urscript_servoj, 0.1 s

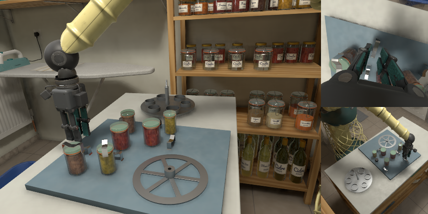R joints 119 1 12 71 -15 -49 33, 919 -124 92, 0 1 -100, -31 -95 -1, 27. Torso joints 627. Base. Camera 614 481 410, 7 -93 -37, -100 -6 -6
servoj([2.0690, 0.0107, 0.2181, 1.2403, -0.2552, -0.8523, 0.5807])
rq_move(194)
set_torso([0.627])
set_base([0.000, 0.000, 0.0000])

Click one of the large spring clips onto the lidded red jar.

servoj([2.0610, 0.0116, 0.2170, 1.2400, -0.2601, -0.8422, 0.5822])
set_base([0.000, 0.000, -0.0002])
